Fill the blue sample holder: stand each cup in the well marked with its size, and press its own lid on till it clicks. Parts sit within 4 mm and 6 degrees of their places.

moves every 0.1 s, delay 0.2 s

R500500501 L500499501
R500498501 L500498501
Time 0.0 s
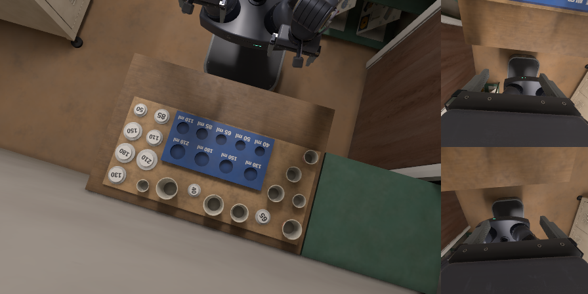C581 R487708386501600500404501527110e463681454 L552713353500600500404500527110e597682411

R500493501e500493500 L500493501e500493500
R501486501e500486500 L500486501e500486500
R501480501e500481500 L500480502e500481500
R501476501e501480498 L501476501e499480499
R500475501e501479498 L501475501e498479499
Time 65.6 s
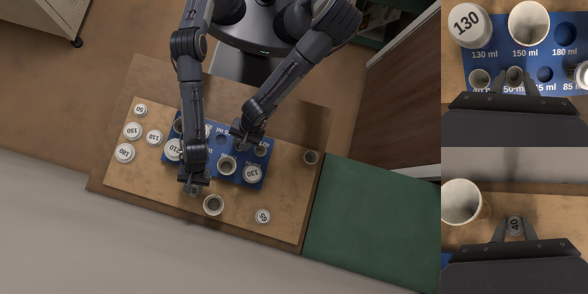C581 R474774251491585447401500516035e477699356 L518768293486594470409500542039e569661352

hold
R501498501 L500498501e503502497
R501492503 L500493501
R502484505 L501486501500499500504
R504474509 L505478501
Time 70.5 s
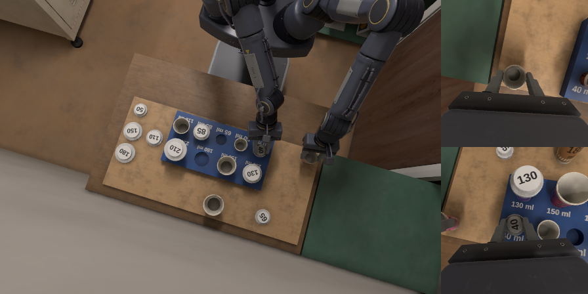C581 R536765287498583445400501504035e511668376 L582769281494594467401500516050e602658354

R498519503 L499499499
R497502504 L499494500
R495483505504500500521 L498488500500500500497
R487472507 L493480502499502500500
R479468509501501500500 L485476505499504500500
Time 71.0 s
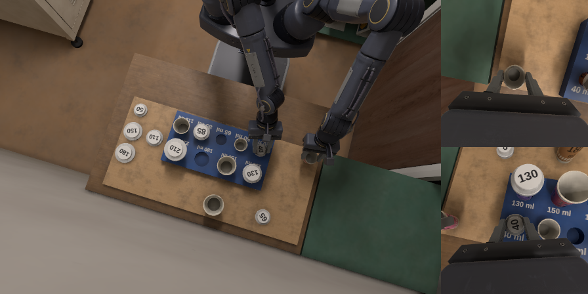C581 R536764288498584446400500504047e512668376 L582767281494594467401500516047e602658355

R466473511502503500500 L475477508500507500497
R457481509503503500500 L467481508500510500500
R450486508503503500500 L463485508500512500500
R449489508503503499500 L462487509500512500500
R450492507503503499500 L462489510500511500500
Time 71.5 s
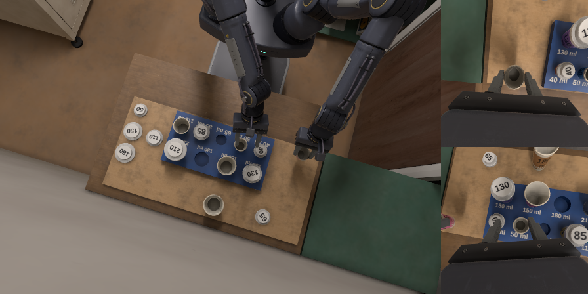C581 R519751292496586449400500507059e498659382 L570757283490594467404500529044e601654360

R448493506503504500500 L461490510500512500497
R448494507503504500500 L461492509500512500496
R450494507502503500500 L461493510500512500508
R449494506502503500500 L460493510500512500508
R449494506503503500500 L460493510500511500500
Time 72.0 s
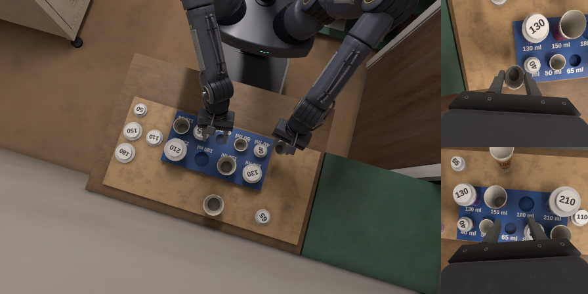C581 R491747295494589454401500514059e481655387 L549752288483594471413500549042e597653360

R450494506503503500500 L462495509500511500500
R449494506502504499500 L461496509500512501500
R448497507502504499500 L460497510500512501500
R450501506503503500500 L461498510499512500500e486508489
R452509506503503500500 L461499510499512500500
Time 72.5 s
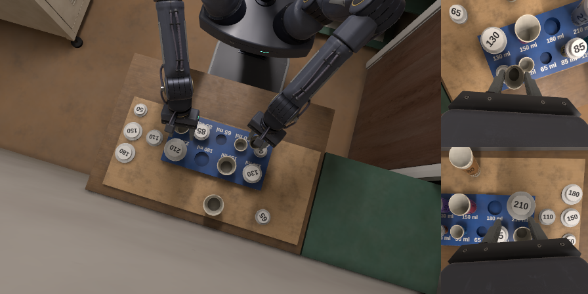C581 R463744298492591459402501520059e466655392 L527749293477594475426499567042e590655357

R455518506503503499500 L463502509500511501500
R461529505502504499500 L462507509500512501500
R472537504502503500500 L465511509500511500500
R484538503502503500500 L474516507500509500500
R492533502502503500500 L483518506500508500500
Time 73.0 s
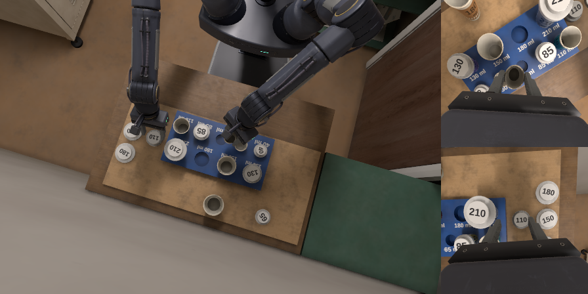C581 R439755300491593464403501526059e455661390 L506751298472594481443500582042e581660351

R497524502 L492515503500506500500
R500513501 L498509501500503500500
R501505501 L500504502
R501502501 L501501501499501501500
L501500501
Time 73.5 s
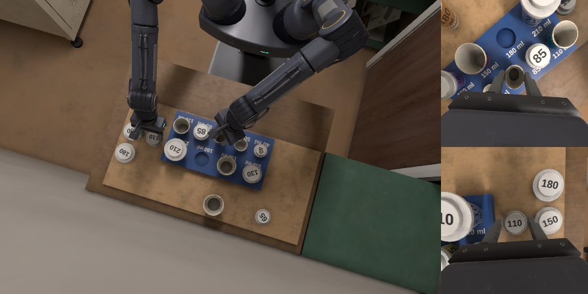C581 R435769301490594467404500529059e453668384 L499759299470594484452500588042e575665346

L501499501500500500500
hold
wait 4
R502499500 L502500500
hold
R502499501
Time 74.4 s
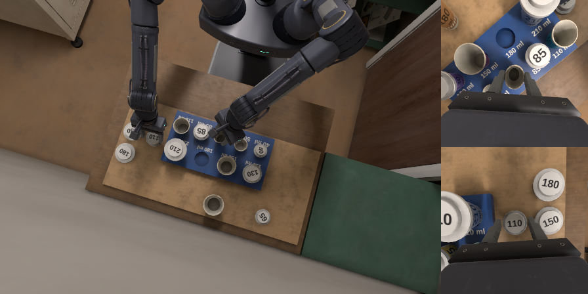C581 R435769301490594467404500529059e453668384 L499759299470594484453500588042e575666346

hold
hold
R500506501501501500497
R500513502501501500496 L501500501
R500513501 L501506502
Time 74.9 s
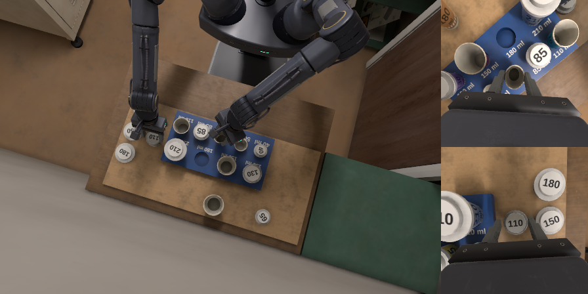C581 R436769301490594467404500529059e453668384 L499759299470594484453500588042e575666346

R501509501 L501512503
R501504501500500500497 L501514502
L501513501
R500499501500500500497 L501511501
L501507501500500500517
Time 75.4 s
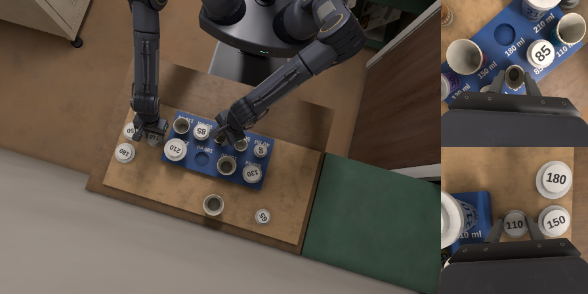C581 R436774301490594468404500529052e453671381 L499764300470594484453500588042e574667345

L500503500
hold
L501500501
R501499501 L501498501
R501495502 L501492501
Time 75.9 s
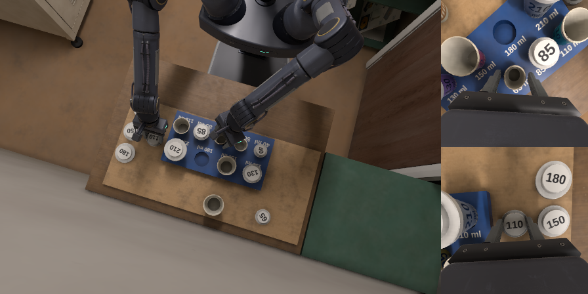C581 R436774301490594468404500529050e452671381 L499767300470594484453500588059e573669344

R502490503 L500485500500500500521
R502484505e498493508 L499477496499498501500
R503480506 L499472490498495503500
R505475507 L497473477497491505500
R508473507 L496479466496488506500
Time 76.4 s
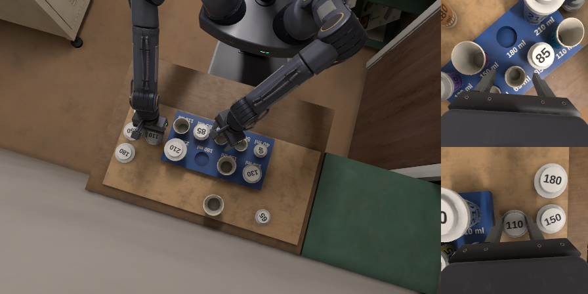C581 R436770302490594468404500529050e452669384 L499760298469593482451500587080e574666345

R510473507 L495488459495487507500
R513474507 L495495455494486507500
R518477508 L495500454494486506500
R522481508 L495501454494486506500
R526487506 L495501454493486506500
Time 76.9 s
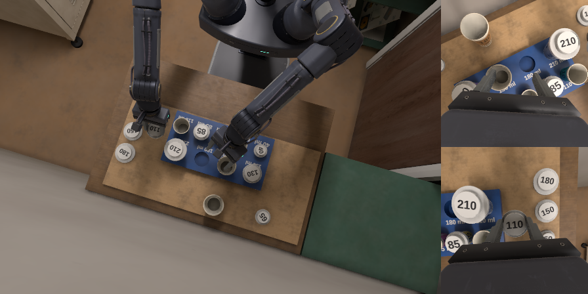C581 R441756306490594468404500529050e455661391 L496752277464588467432500573080e572668344

R528492505 L496501454493487506500
R529497505 L496501455493487505500
R529499504 L496501455492487504500
R525501504 L496500462493489504500
R521503504 L497500468494490503500
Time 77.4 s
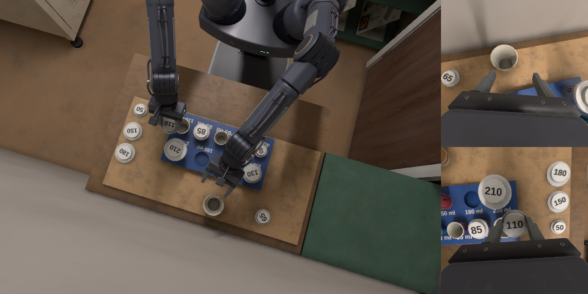C581 R456751309490594468404500529050e462655395 L494754252467579449416500554080e562679339

R512504502 L499500479496493502500
R507504502 L499500488497496501500
R503502501 L501499494
L500499498499499500500
hold
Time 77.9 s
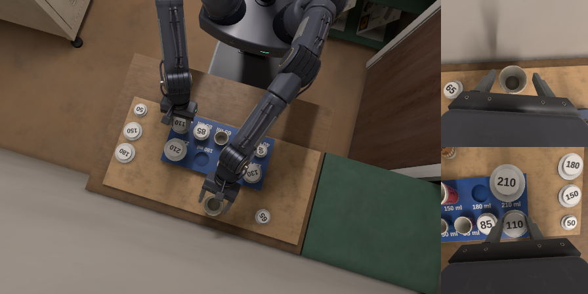C581 R463753310490594468404500529050e466654394 L492754239471574439409500542080e554690336

hold
hold
R501500501 L501510501500500501497
R501501501 L501519500500500501496
R500507501 L501520500
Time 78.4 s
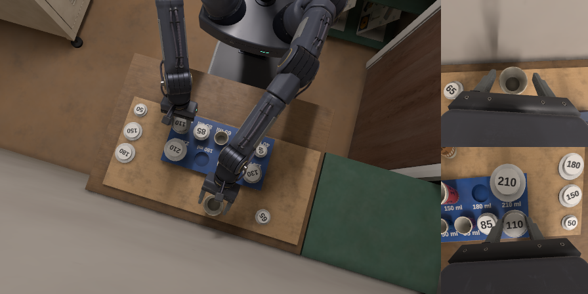C581 R463753309490594468404500529050e466654394 L492754238472573438409500542080e553691336

R500513502 L501513501499500500497
R500513502 L501506501
R501509501499500500505 L501501501500500500497
R501510501
R501513502
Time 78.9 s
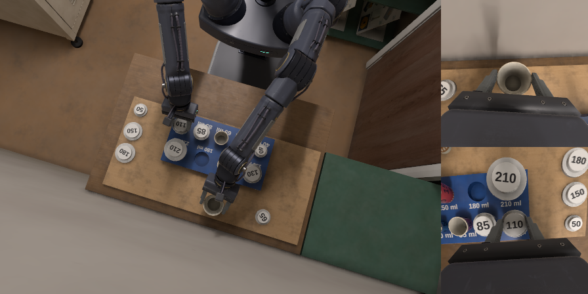C581 R463758310490594468404500529050e466655391 L492762238471573438409500542073e552694335

R500517502 L501499501500500500497
R500521502
R500521503
R500518504 L499500500500500500497
R499501503 L499495502500501500500
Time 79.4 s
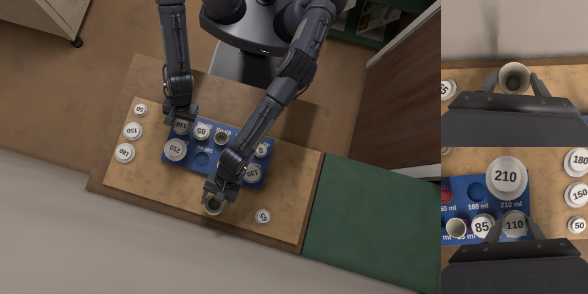C581 R463760309490593465404501529055e467656390 L492762238471573438409500542069e552695335

R496484502503501500507 L498489506500502500500
R484477500 L496485517500506500497
R472480501500502500500 L493483528500509500500
R459493501499503500500 L491484537500512500500
R452504499499503500500 L489486540500514500497
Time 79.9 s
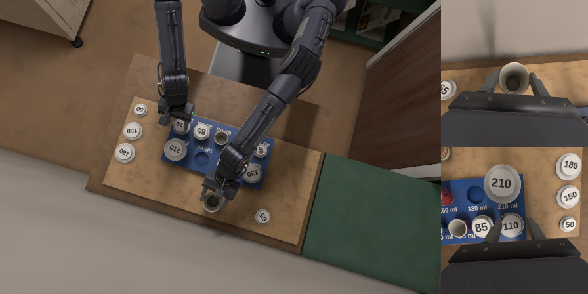C581 R459754309489594468405500530055e466655393 L491758242468573440412500547066e554690336

R449509498500504500500 L489487542500514500500e520477506
R449512499500504500500 L489488543500514500500e520481506
R450515499499504500500 L489489544500515500500e518483506
R454516499499504500500 L489492542500514500497
R461518499500503501500 L491497537500512500500
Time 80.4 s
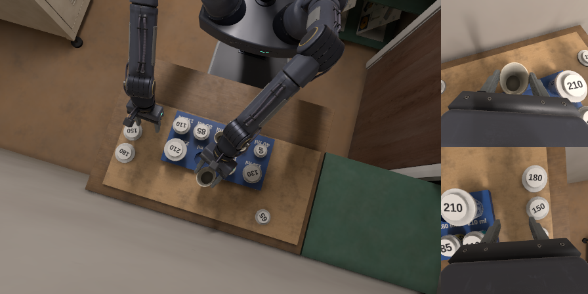C581 R432758309488594468407500537062e454660393 L485751264453573450427500568063e563675342

R469519500500503501500 L493502531501511500500
R483515500 L496505518501507500500
R493510500 L499506509500504500500
R499505500 L500505505500502500497
R500501501 L501502502500501500496
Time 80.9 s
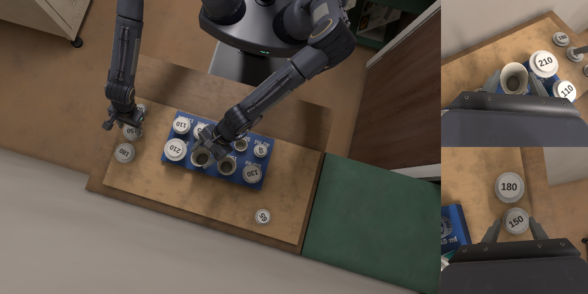C581 R415767308486594469409500541062e446669389 L480751280445573459441500580062e569670343

R501500501 L501500501500501500508
L501500500500500500508
hold
hold
hold
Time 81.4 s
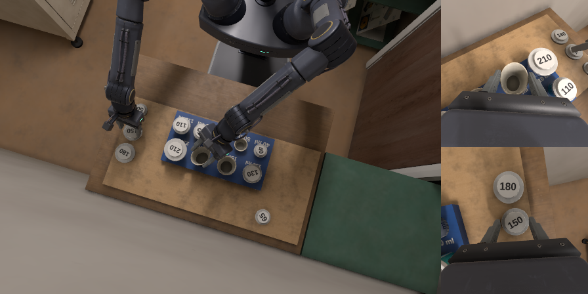C581 R415769308486594469409500541062e445670388 L480753280445573460442500581060e570671343

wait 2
R500507500500501500497 L501501500
R499514500500501499496 L500503500
R500514500 L499506500
R500509500 L499509500500500501500
R501504501 L501511501
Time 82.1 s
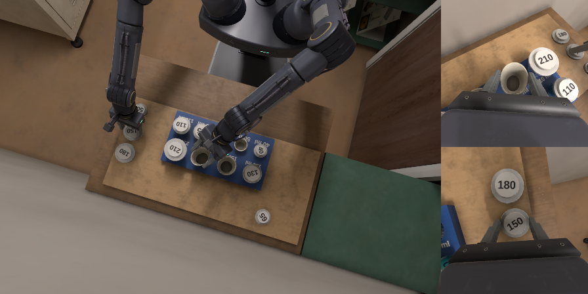C581 R414773308486594469409500542062e445672387 L480754280445573460442500581060e569671342

R501501501500500500497 L502513501
L501510501
R501498501500500500497 L501508501500500500520
hold
R501499501
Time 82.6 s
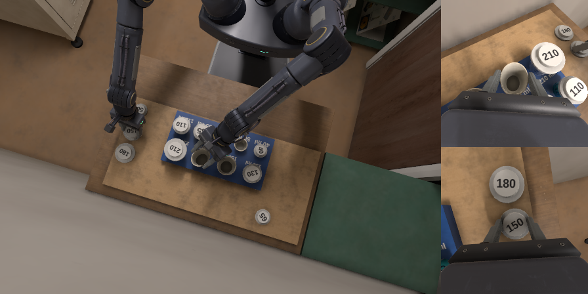C581 R414775308486594469409501542053e444673386 L480760280444573460442500581060e567674341

hold
hold
hold
R501498501 L501498501
R501491501 L501493501
R501483500 L501486501500500500497
